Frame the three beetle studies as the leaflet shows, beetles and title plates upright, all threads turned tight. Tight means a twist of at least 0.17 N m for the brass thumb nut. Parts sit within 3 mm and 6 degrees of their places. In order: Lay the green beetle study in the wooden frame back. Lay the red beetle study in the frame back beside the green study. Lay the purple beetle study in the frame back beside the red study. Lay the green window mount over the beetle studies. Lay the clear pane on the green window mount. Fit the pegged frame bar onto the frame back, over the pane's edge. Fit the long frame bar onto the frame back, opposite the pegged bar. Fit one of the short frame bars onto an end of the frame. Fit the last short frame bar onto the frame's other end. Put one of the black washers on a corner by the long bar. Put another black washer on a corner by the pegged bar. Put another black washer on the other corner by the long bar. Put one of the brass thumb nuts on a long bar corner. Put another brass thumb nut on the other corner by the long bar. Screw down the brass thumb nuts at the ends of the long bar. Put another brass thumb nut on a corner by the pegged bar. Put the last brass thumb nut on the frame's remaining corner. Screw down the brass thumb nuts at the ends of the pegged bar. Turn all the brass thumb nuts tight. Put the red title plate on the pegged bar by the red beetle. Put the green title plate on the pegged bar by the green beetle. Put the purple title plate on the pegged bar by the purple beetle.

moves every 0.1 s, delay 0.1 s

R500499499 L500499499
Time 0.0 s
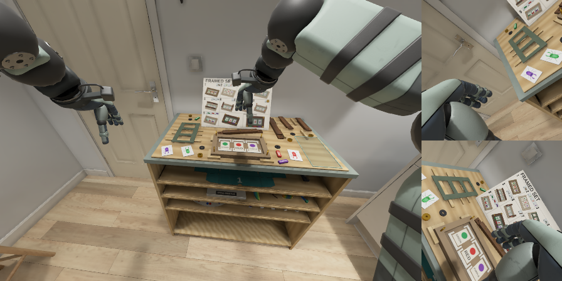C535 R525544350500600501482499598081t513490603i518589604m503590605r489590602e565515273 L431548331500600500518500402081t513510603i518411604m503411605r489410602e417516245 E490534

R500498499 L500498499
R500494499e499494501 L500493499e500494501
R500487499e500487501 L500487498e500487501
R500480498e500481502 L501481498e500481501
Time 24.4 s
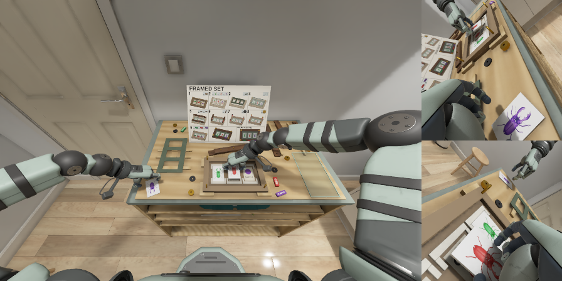C547 R525636330500600500400500500030t513511591i513569592m506538553r492536547e585543290 L435636315500600500408500461039t513496596i513426598m506464562r491466556e377559255 E500547

R501503499496500503500 L501510498500500499500i500499500
R501507499493500505500 L502520498
R501510499493500505500 L502522498500499499500
R501510499496500503500 L502517499
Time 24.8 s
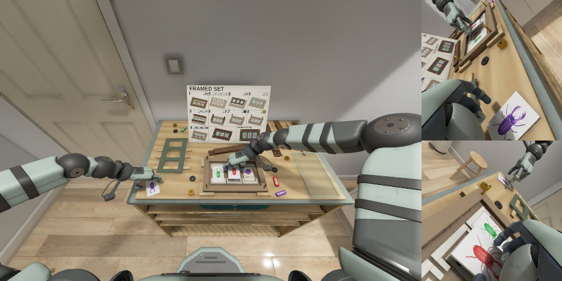C547 R525637330496600494400496500030t513511591i513569592m506538553r492536547e585546292 L435640315501600500408501461039t513496596i513425598m506464562r491466556e378561256 E500547

R501508498498500502500 L501509499
R501505498
R501503498 L500500498t500501501
hold
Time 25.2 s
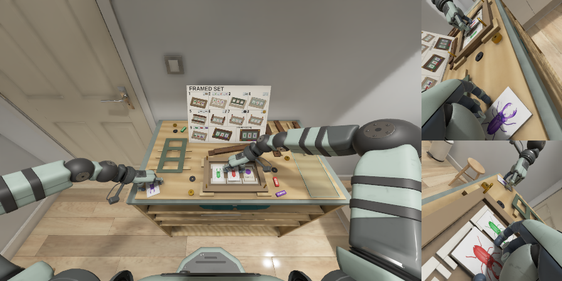C547 R525641330493599490400493500030t513511591i513569592m506538553r492536547e586550293 L436645315501600500408502460039t513496596i513425598m506464562r491466556e378562258 E500547

R501500498 Lt500501501i499500500
R502500498
R501501499499500498500
R500502500497500496500
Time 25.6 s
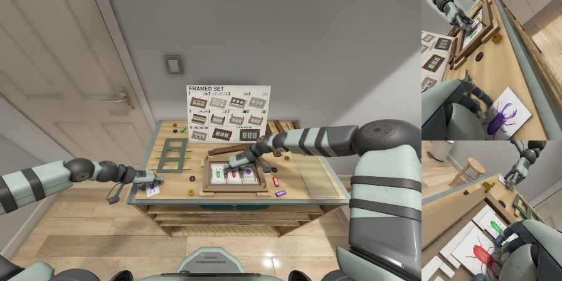C547 R525642330493599490400493500030t513511591i513569592m506538553r492536547e586550293 L436645315501600500408501460039t512496597i512425598m506464562r491466556e378562258 E500547

R499503500496500495500
R499502500496500495500 Lt500502501
R500501499
hold
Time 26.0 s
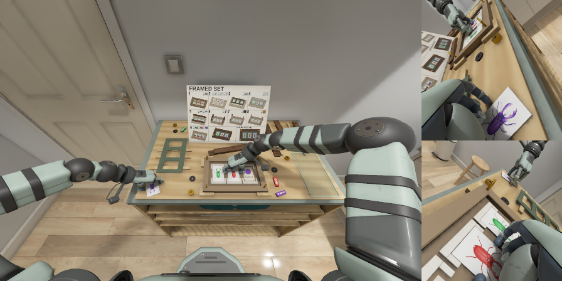C547 R525643330499599485400499500030t513511591i513569592m506538553r492536547e582550295 L436645315501600500408501460039t512496597i512425598m506464562r491466556e378562258 E500547

Rt501506499i500493499 Lt500502500
hold
Rt501504499i500495499 Lt500500498i500502498
Rt500501500i500498500 L500503499t500496494i500505494
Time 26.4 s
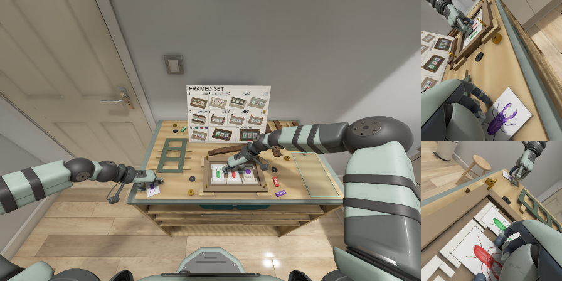C547 R525643330500599485400500500030t513511591i513569592m506538553r492536547e581550295 L436645315501600501408501460039t512496597i512425598m506464562r491466556e378562258 E500547

R500499499t499500500i501500500 L500504499t500495494
Rt499499500i500501500 L500503499i501504496
R501498499t499499500i500502501 L501501499t501495498i501505499
R501497499t499498500 L501500499t501495499
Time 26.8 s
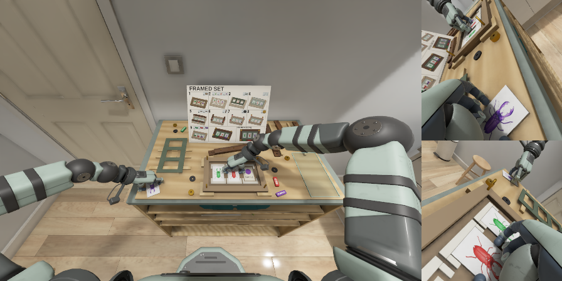C547 R525643330500599485400500500030t513510591i513569592m506538553r492536547e582550295 L436646315501600500408501460033t512492592i512430592m506464562r491466556e378562258 E500547

R501495499t500496502i500504504m500499503r500499502 Lt500499500i500501500
R500491499t500494505i500505506m500499506r500499504 Lt500497500i500503499m500500499r500500499
R502487500500501500500i500503504m500498506r500500505 Li500504499m500500497r500500497
R508482500501505499500i500501502m500500505r500499505 Lt500495499i501506499
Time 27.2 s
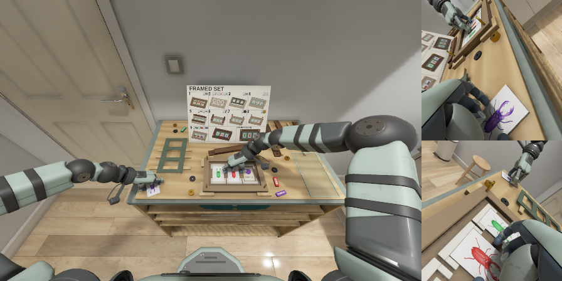C547 R525641330500599485400500500034t512508592i513572594m506537554r492535548e582548294 L436646315502600501408502460030t513490591i513431592m506464562r491466556e378562258 E500547

R517478500502511499500m500500504r500499505e519487484 L501499499m500500497
R533477501503521497500e532485473 L501493499m500500497r500500498
R547477503505530496500 L501487499500499500500t500495499r500500498
R555476503506535496500 L502485499500491500500t499495499m500500497r500500498
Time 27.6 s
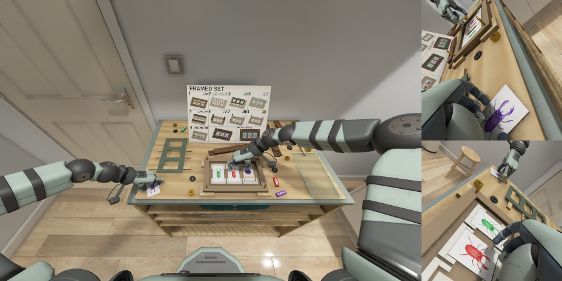C548 R532632330500599487402502517039t512504596i513574597m506536561r492534554e590543287 L436646315502600500408501460029t513489591i513431592m506464558r491466553e378562258 E500547

R555476502506536497500 L503486498500481500500
R551478502505534498500 L504489499500470500500m500500497r500500498
R546480503505531498500 L505491500499461500500
R537485503504524499500 L506492500499457501500
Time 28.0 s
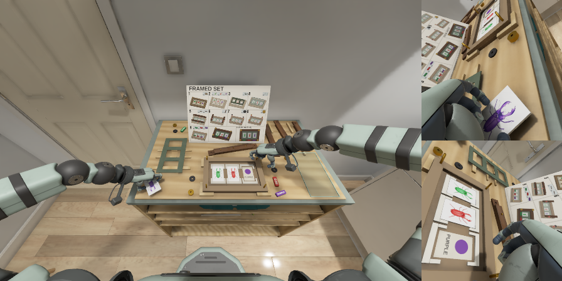C547 R552624332500600495419503559039t512504596i513574597m506536562r492534555e605537268 L436641315502600500418502443029t513489591i513431592m506464555r491466551e376563252 E500547

R526490502502517499500 L506492501500457501500i501507498m500499499r500499498
R514495501501509500500 L506492501500460501500e516475530
L505493500500464500500e527466540
L505494500500466500500e539459548
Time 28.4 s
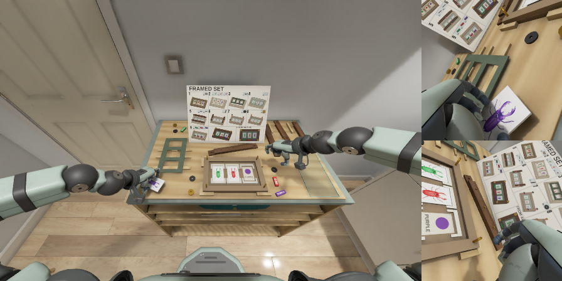C547 R566618334500600500442500581039t512504596i513574597m506536562r492534555e610537259 L439637316501600500464500407030t513489591i513431592m506463553r491465549e379557258 E500547

L504494500500467500500r500499499
L505494500500468500500
L505493500500466500500
L505492500501464500500
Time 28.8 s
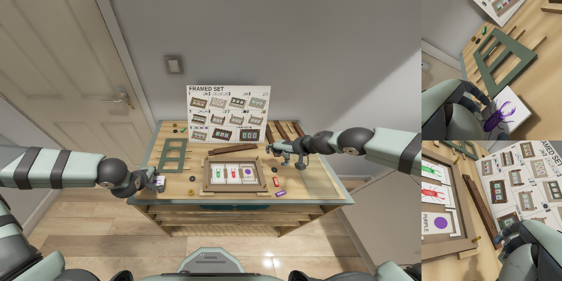C547 R566618334500600500443500582039t512504596i513574597m506536562r492534555e611537259 L441635316501600499517499401030t513489591i513431592m506463553r491464547e399540278 E500547

L505492500501462500500
L505492499500459500500e566483514
L505492499500456500500e559486507
L505492500501456500500e550490502
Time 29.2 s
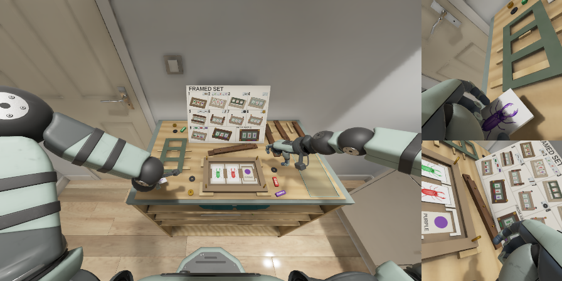C547 R566618334500600500443500582039t512504596i513574597m506536562r492534555e610537259 L442632316501600500566499425030t513489591i513431592m506463553r491464547e428530288 E500547

L506492500500456500500e539496500
L505492500500456500500e532499500
L505492499500456500500e522504503
L504492499500458500500e520504503
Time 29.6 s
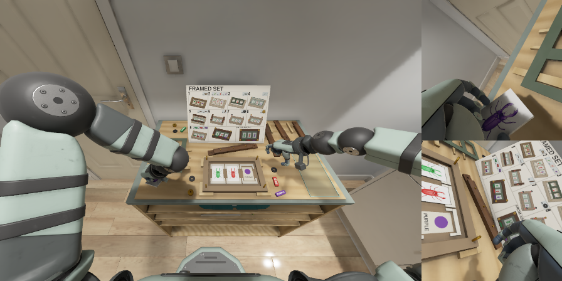C547 R566618334499600500443500582039t512504596i513574597m506536562r492534555e610537259 L445628316500600500598500479030t513489591i513431592m506463553r491464547e445527288 E500547

L503494499499463500500e515506504
L503495499500472500500e509506504
L502497498500481500500e506505503
L500498498500491500500
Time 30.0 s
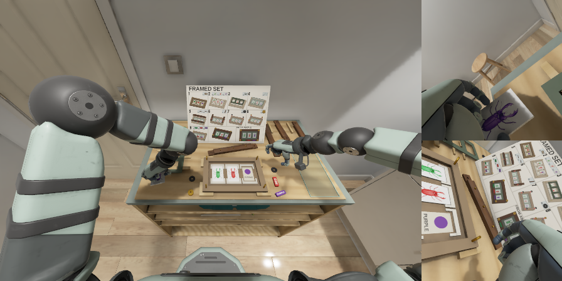C548 R566618334500600500442500582039t512504596i513574597m506536562r492534555e610537258 L447626316500600500595500531030t513489591i513431592m506463553r491464547e451529290 E500547

L499499499
L499499499500500500500
hold
hold
hold
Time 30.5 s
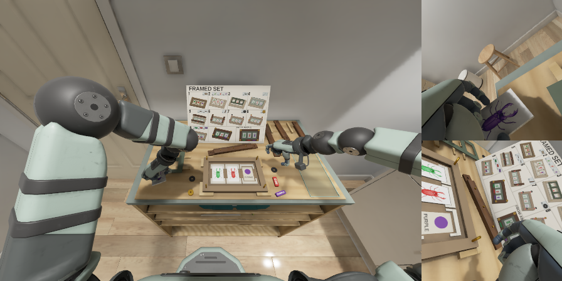C547 R566618334499600500442500582039t512504596i513574597m506536562r492534555e610537258 L447625316500600500592500539030t513489591i513431592m506463553r491464547e452529290 E500547

R498499499 L498500498
L497500498
hold
hold
hold
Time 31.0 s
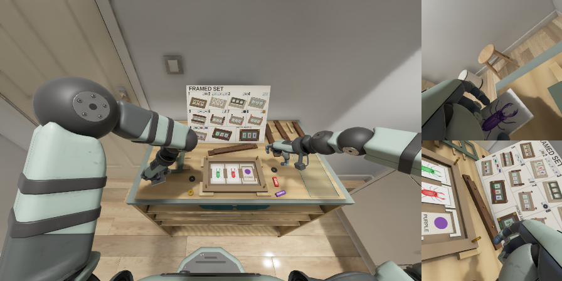C547 R566618334499600500442500582039t512504596i513574597m506536562r492534555e610537259 L447625316500600500592500539030t513489591i513431592m506463553r491464547e451529290 E500547

B500499498
B502492490
B504480477
R502500499500500500500 B507467463
B508456451
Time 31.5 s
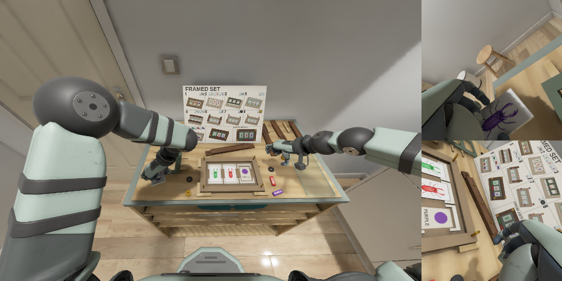C547 R567617334500600500442500582039t512504596i513574597m506536562r492534555e613537259 L448626316501600500592499539030t513489591i513431592m506463553r491464547e454529290 E500547

B510448442
B510444436
B510443434
B509445436
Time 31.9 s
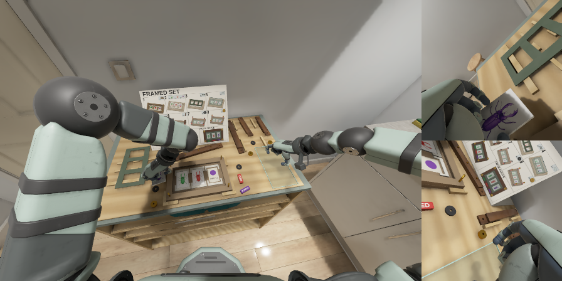C548 R566618333500600500443500582039t512504596i513574597m506536562r492534555e610537258 L447625316500600500592500539030t513489591i513431592m506463553r491464547e451529289 E500547

B509450442
B508457451
B507467463
R496498499 B504480477
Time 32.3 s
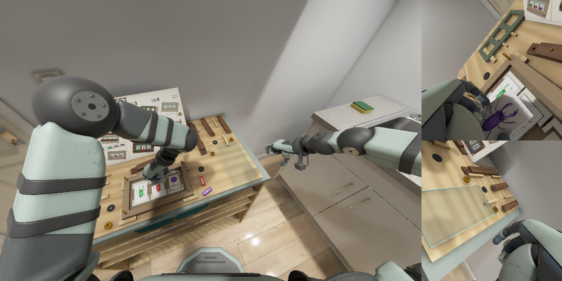C548 R565618333499600500442499582039t512504596i513574597m506536562r492534555e608537258 L446625316499600500592501539030t513489591i513431592m506463553r491464547e450529289 E500547

B502493490
hold
hold
L500500500
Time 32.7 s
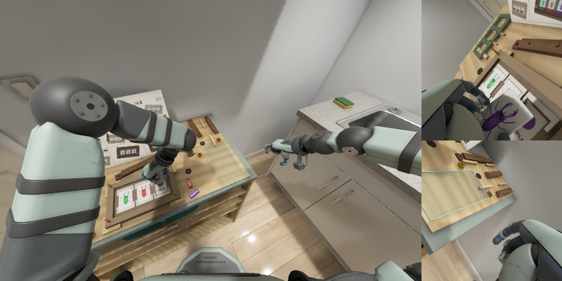C548 R564618333499600500442500582039t512504596i513574597m506536562r492534555e608536259 L446625316499600500592501539030t513489591i513431592m506463553r491464547e449529289 E500547

hold
hold
hold
hold
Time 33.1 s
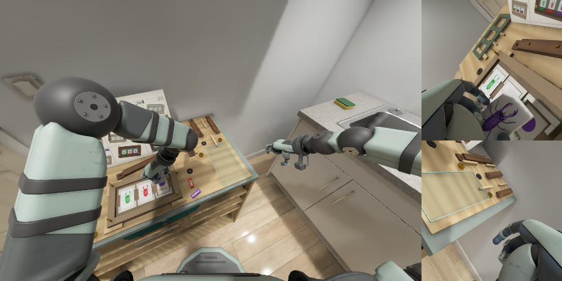C548 R565618334500600500442500582039t512504596i513574597m506536562r492534555e610537259 L447625316500600500592500539030t513489591i513431592m506463553r491464547e451529290 E500547

hold
hold
L500501499
L499510498
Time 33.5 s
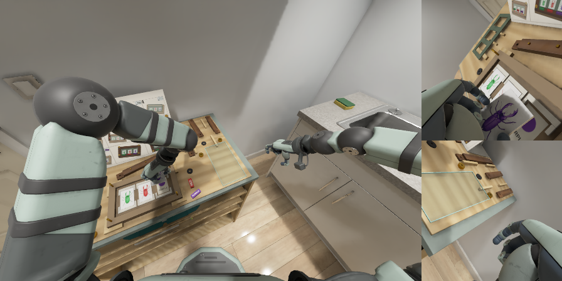C547 R565618334500600500442500582039t512504596i513574597m506536562r492534555e610537259 L447625316500600500592500539030t513489591i513431592m506463553r491464547e452529290 E500547

L498521498
L497525498
L498521498500499499500
L498512498
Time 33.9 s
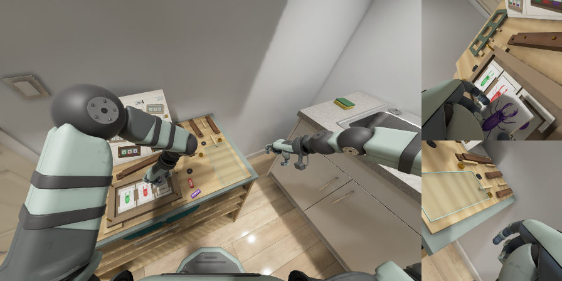C547 R565618334500600500442500582039t512504596i513574597m506536562r492534555e610537259 L447632316500600500592500539030t513489591i513431592m506463553r491464547e451533293 E500547

hold
hold
hold
L500502497506499500500
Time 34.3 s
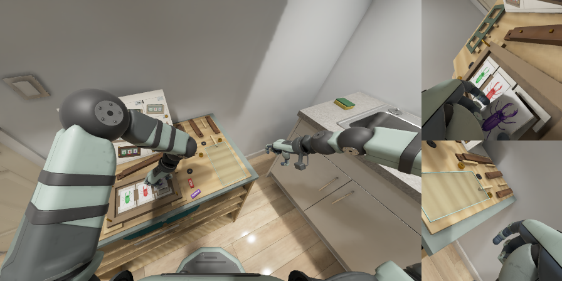C547 R565618334500600500442500582039t512504596i513574597m506536562r492534555e610537259 L446636316500600500592500540030t513489591i513431592m506463553r491464547e451535294 E500547

L500506497512499500500
L500508497512499499500
L500508497508499499500
L500507498504499499500
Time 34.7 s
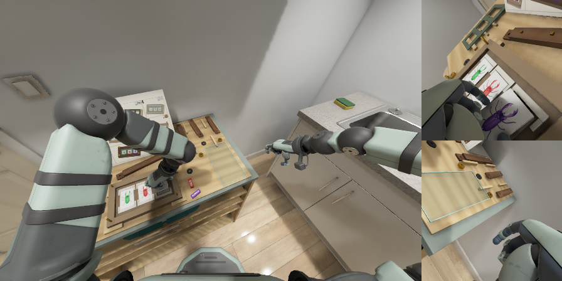C547 R565618334500600500442500582039t512504596i513574597m506536562r492534555e610537259 L447638316500599512591495541030t513489591i513431592m506463553r491464547e449535294 E500547

L500506499
L498503499
L497501499
L497500499
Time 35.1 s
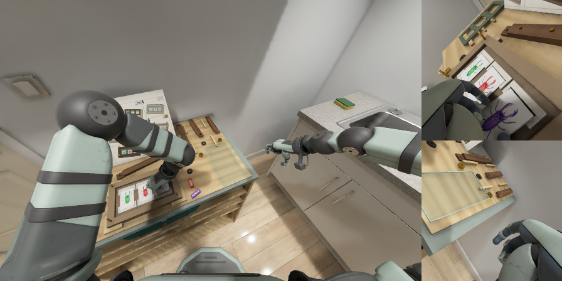C548 R565618334500600500442500582039t512504596i513574597m506536562r492534555e610537259 L447640315501599516591492541030t513489591i513431592m506463553r491464547e448537295 E500547

hold
L499501500500500502500
L500502500500500504500
L500502499500500505500
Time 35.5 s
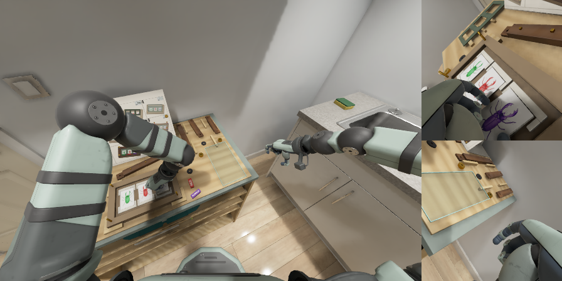C547 R566618334500600500442500582039t512504596i513574597m506536562r492534555e610537259 L446641316500599516591493541030t513489591i513431592m506463553r491464547e449537295 E500547

L500502499500500505500
hold
hold
hold
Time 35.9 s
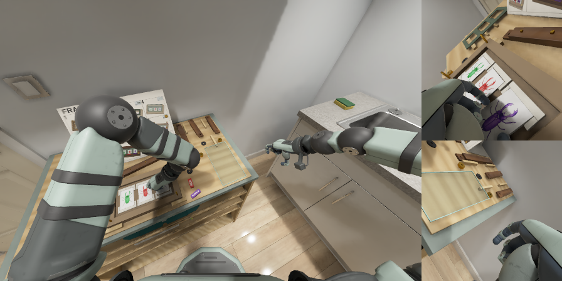C547 R565618334500600500442500582039t512504596i513574597m506536562r492534555e610537259 L446641316494599515591499541030t513489591i513431592m506463553r491464547e453539296 E500547

Lt500497499i500503499
L499499499t501500500i500500501
L499498499t500501500i500499501
Li500499502
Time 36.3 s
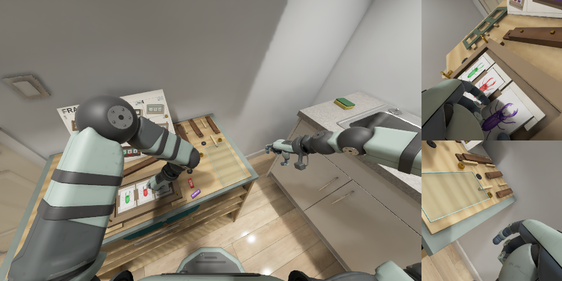C547 R565618334500600500442500582039t512504596i513574597m506536562r492534555e610537259 L446641316494599515591499541030t513489591i513431592m506463553r491464547e453539296 E500547

L499498498t499503501i500498503m500500501r500501501
L499496498t500507505i500494506m500501505r500501504
L499491499i500496504m500501506r500502505
L499486499t500504504m500501506r500502506
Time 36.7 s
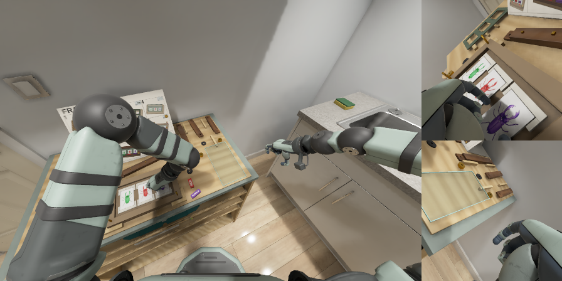C547 R565618334500600500442500582039t512504596i513574597m506536562r492534555e610537259 L446640315494599515591499541034t513492593i513428596m506463554r491465548e453538296 E500547

L499483499i500500499m500500505r500501504
L499482499r500500503
L499488499r500500502
L499495499
